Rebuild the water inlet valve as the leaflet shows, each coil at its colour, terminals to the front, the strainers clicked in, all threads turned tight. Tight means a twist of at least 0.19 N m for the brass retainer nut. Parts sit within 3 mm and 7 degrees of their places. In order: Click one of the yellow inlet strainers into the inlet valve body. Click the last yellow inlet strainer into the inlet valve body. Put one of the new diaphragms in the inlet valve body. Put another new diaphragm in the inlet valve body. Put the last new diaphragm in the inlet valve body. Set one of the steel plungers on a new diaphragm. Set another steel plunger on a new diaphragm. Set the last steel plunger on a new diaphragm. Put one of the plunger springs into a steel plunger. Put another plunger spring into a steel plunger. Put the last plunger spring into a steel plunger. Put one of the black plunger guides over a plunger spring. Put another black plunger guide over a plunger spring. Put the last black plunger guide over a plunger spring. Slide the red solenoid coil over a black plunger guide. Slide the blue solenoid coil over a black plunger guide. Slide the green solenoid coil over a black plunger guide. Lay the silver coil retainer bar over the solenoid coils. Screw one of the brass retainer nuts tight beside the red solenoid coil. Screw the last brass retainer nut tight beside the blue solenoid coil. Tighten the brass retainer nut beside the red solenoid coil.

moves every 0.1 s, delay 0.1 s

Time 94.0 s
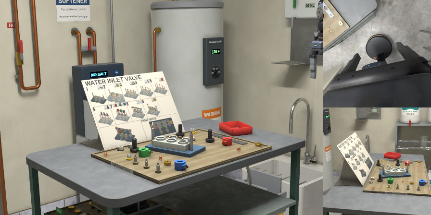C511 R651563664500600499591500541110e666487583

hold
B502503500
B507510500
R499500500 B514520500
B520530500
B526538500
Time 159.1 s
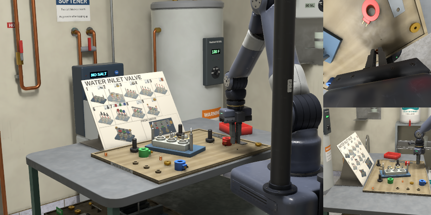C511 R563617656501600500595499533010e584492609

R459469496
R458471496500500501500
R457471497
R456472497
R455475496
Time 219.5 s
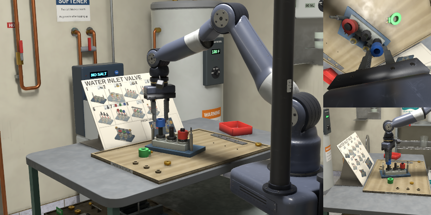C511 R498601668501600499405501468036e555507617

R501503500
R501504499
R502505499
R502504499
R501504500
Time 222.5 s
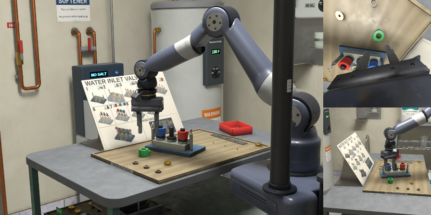C511 R485612651500600500403500524049e546510611

R491525486499513500500
R495517491500508500500
R499507496
hold
hold
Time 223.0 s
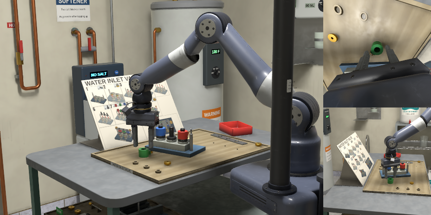C511 R482621647501600500407501537049e542513611

hold
hold
R501503500
R501506500
R501507500
R501505500
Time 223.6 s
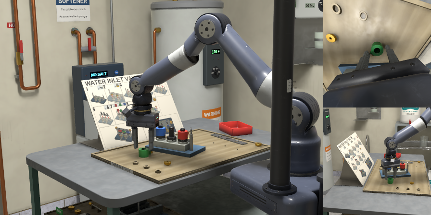C511 R482623647501600500407501537049e541514612

hold
hold
hold
R501499499499500500476
hold
hold
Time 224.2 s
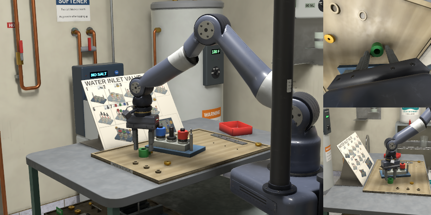C511 R482624647501600499407501537038e541515612

hold
hold
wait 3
R503492501500499501500
R506480502501497501500
R512467505501491500500
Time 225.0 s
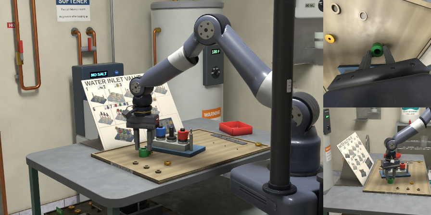C511 R483621648500600499406500535036e543513611

R520460509500484499500
R526457513500479500500
R529458514500477500500
R531464515500475500500
R535473517500472500500
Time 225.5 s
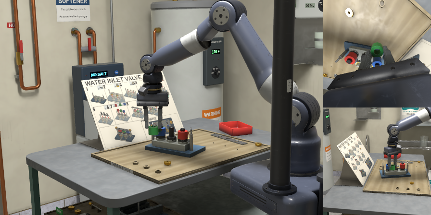C511 R495600654500600500400500501036e557501609

R534488516500473499500
R527504513500478499500
R516510509500486500500
R508506504
hold
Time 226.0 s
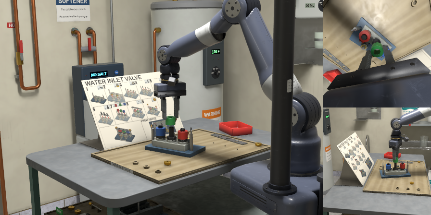C511 R508598661500600499407500463036e563499610

R501499499
hold
R501500499
R501501499500499500500
R501503499
R501504500
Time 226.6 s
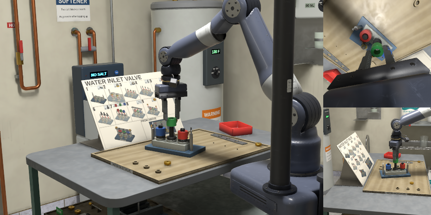C511 R508599660500600499407500462036e563499610

R501504500
R501504500
R501504499
R501504499
R501504500
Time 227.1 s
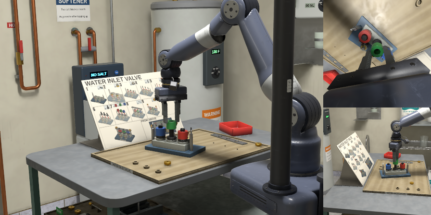C511 R508602660500600499407500462036e562500611

R501504500
R502504500
R502504499
R501505500
R501505500
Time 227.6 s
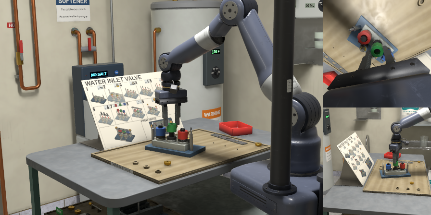C511 R508604660500600499407500462036e561501612

R501504500
R501503499
R501504499
R501504499
R501504500
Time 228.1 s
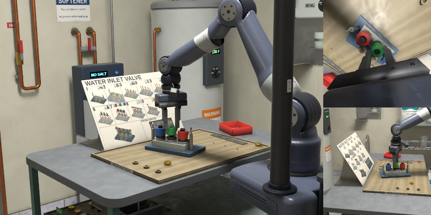C511 R508607660500600499407500462036e560502613

R501504500
R501503500
hold
hold
R502500499500500500510
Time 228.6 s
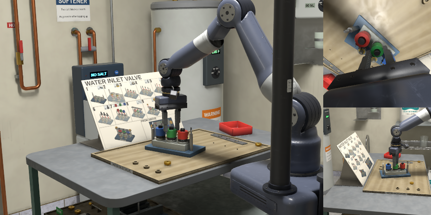C511 R508609660500600499407500462036e559502613

R502500499500500500509
R501500500
hold
R503492500500502500500
R505480501500506501500
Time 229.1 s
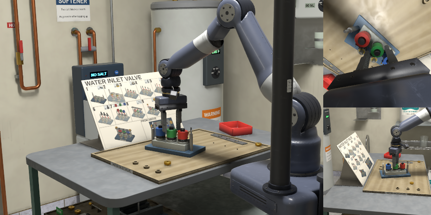C511 R509608660501600499407500464045e560502613

R512475505501514501500
R521478510500525500500
R526487513500533500500
R527496513500535500500
R527502513500535500500
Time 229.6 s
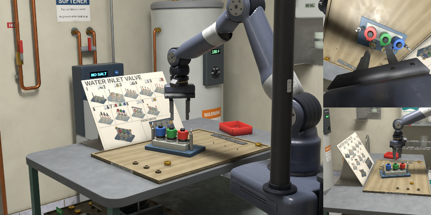C511 R519600666500600500401500511045e568497611

R528506514500536500500
R527508514500536500500
R527509513500535499500
R528510513500536499500
R528510514500536500500
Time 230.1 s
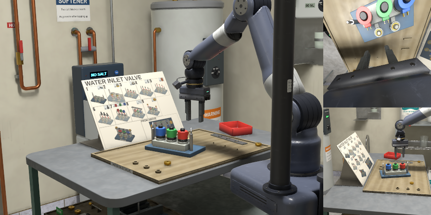C511 R534604673500600500430501572045e573497615

R527510514500536500500
R526511513500535500500
R527511513500535500500
R528511513500536500500
R527512513500535500500
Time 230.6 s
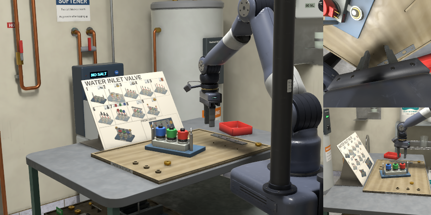C511 R548610681500600499492501600045e577499621

R527513514500535500500
R527513514501536500500
R528514513500536500500
R527514513500535500500
R526515513500535499500
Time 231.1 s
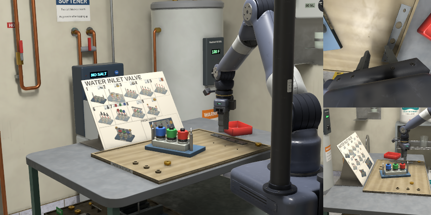C511 R563618688499600499557501582045e582503629

R523516511500530499500
R519516509501524500500
R512511505501516500500
R505505502500507500500
R501500500
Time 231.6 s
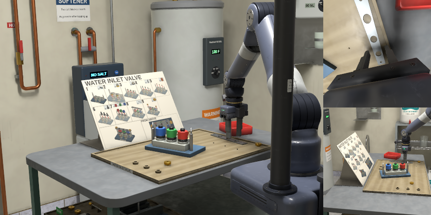C511 R571625692500600499584500555045e585506634

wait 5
R500500499
hold
hold
hold
R500503499500501500489
R499508499
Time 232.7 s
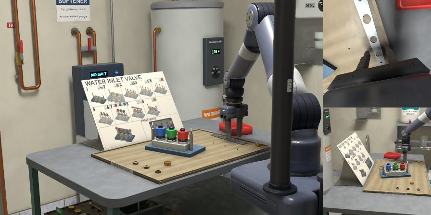C511 R571626692500600499584500555045e585507635

R499509499
R500506500
R501503500
hold
hold
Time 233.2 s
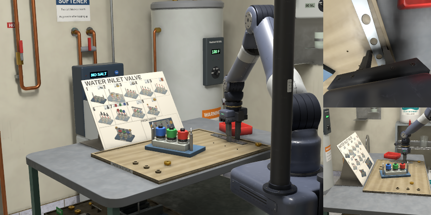C511 R571629692500600499584500554034e584508636

hold
R500499499500500500482
hold
hold
hold
hold
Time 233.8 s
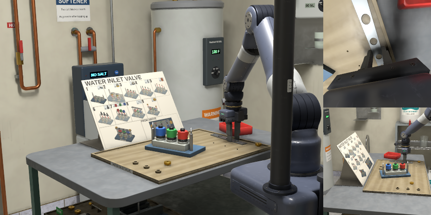C511 R571629692500600499584500554027e584508636

hold
R499493498
R495482495500499500500
R486474490501497500500
R474472482500495500500
R467473477500494500500
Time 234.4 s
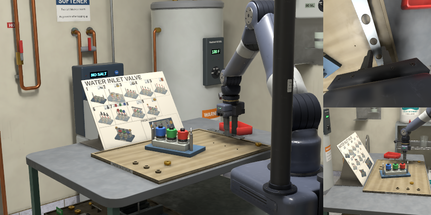C511 R564620688501600500582500558027e582503629

R464474475500493501500
R463476475500493501500
R463478475500493500500
R462479475500493500500
R462479474500493501500
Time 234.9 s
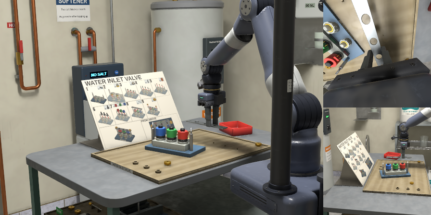C511 R543607675501600500573499568027e576497616

R462480474499492501500
R462481474499492501500
R461484474500493500500
R462489475500493500500
R467497478500493501500
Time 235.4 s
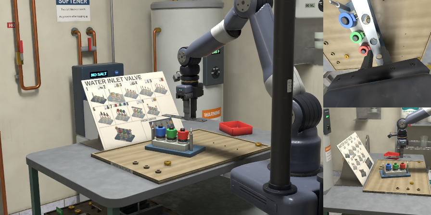C511 R522598661501600500562499578027e570495608

R476507484500495501500
R486510490
R495506496
hold
hold
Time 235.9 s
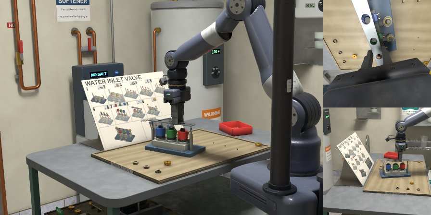C511 R514601656500600500559500581027e566497608

hold
hold
R501499500500499500500
R502499500
hold
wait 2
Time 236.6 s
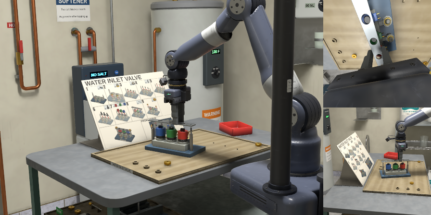C511 R514602656501600500558500581027e566497608

hold
R502501500
R502503499
R501504499
R500504500
R501504500
R501504500
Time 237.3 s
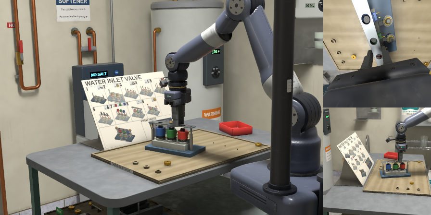C511 R515604656501600500558500581027e565497608

R501504500
R501504500
R501503499
R501503499
R501504500
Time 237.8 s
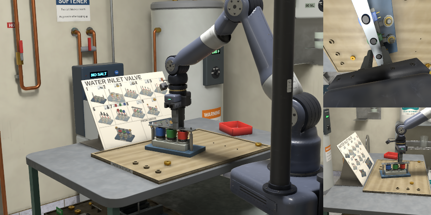C511 R515606656501600500558500581027e564498609

R501503500
hold
hold
R502500500500501501510
R502500500500501501509
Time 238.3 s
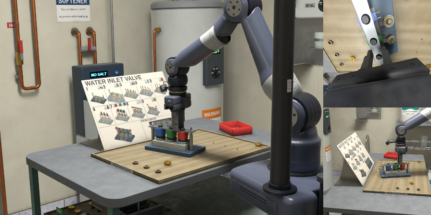C511 R515608656500600500559500581028e564498610

R502500499500500500500
hold
R502493500
R506481501500499500500
R517476503500495500500
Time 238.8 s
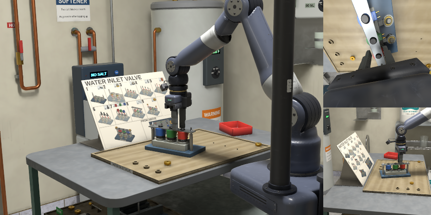C511 R516604656500600499558500581036e566497608

R534481507500490500500
R545491509500487500500
R549501510500486500500
R549509510500486500500
R548513510500486500500
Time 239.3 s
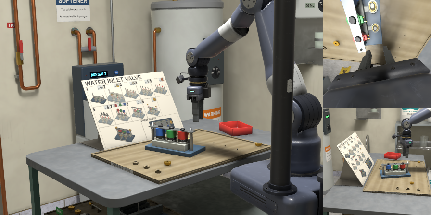C511 R538601661500600499538501593036e578492606

R548515510500486499500
R548515510501487499500
R547516510501487500500
R547516510500486500500
R546517510500486499500
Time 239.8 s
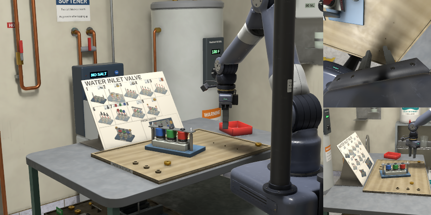C511 R564610666499600499512501599036e586492610

R546519510501487499500
R545520510501487499500
R544520509500487499500
R538520507500489499500
R529519506500492500500
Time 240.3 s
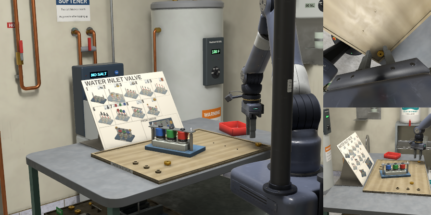C511 R588621671500600499488501599036e594495619

R517513504500495500500
R507505501
hold
hold
hold
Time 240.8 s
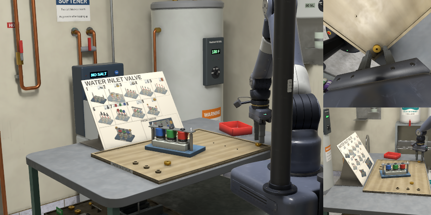C511 R592624672500600499484501599036e596497623

hold
hold
R499500500
hold
hold
R500500499
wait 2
R500503499
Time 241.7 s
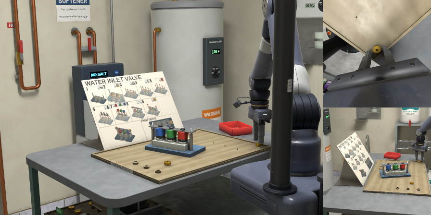C511 R592625672500600499484501599036e595497623

R500506499
R500507499
R500506499
R500503500501500500500
hold
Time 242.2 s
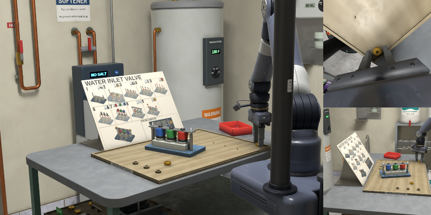C511 R591628672500600499484501599036e595499625

hold
R500499499500500500481
hold
hold
hold
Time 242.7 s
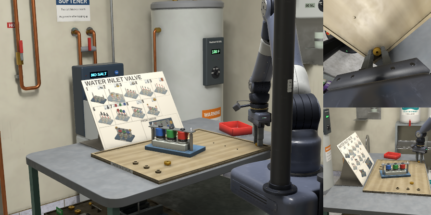C511 R591628671500600500484500599024e595498625

hold
R501500500500500500493
R500498499500499500500
R495488497500495500500
R488477495500489500500
R475472490500479500500
R463473486500469500500
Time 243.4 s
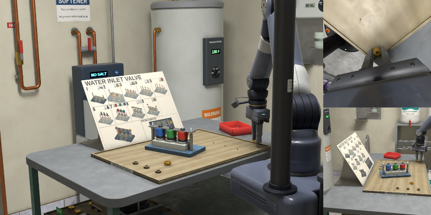C511 R588621670500600500472500596024e593494617

R457475484500464500500
R456477483499463500500
R455478483499463500500
R455479483500463501500
R457481484500463501500
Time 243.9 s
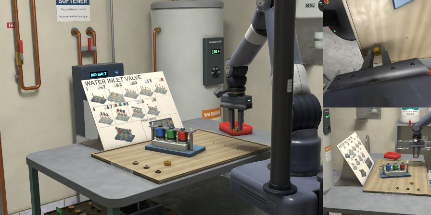C511 R564608662501600500417501556024e586490605

R457482484499463500500
R456483484499463500500
R456484484500463501500
R457487484500463501500
R459491485499465501500
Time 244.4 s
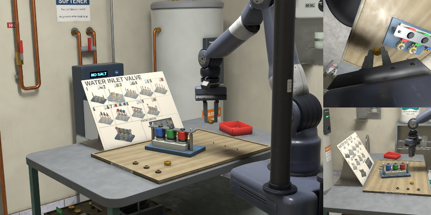C511 R540599653501600500401501489024e580490599

R466498487499471501500
R475504491500479501500
R487504495500489500500
hold
hold
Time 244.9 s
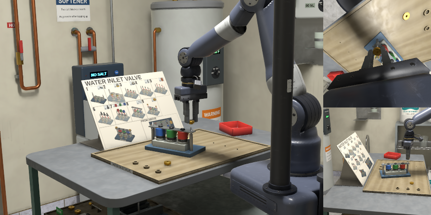C511 R525599648501600500413501451024e575491600

hold
hold
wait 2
R502500500
hold
hold
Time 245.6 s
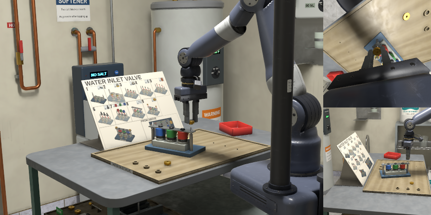C511 R526599648501600500413501451024e575491600

R501499500
hold
R501500500
R500502500
R500504499
R501505499
R501505500
R501505500
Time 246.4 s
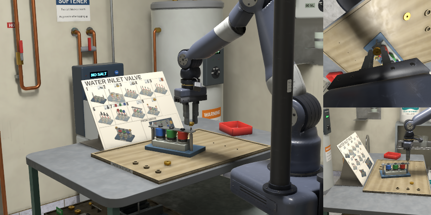C511 R526601648501600500413501451024e574492601

R501504500
R501504500
R501505500
R501505500
R501504500
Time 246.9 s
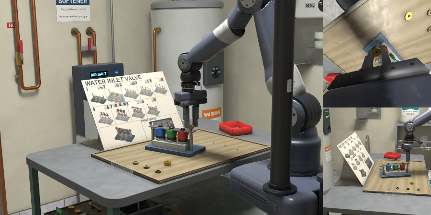C511 R526604648501600500413501451024e573492602

hold
R501501500
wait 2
R501501500500522500504
R501501500500545500500
R501501500500553500500
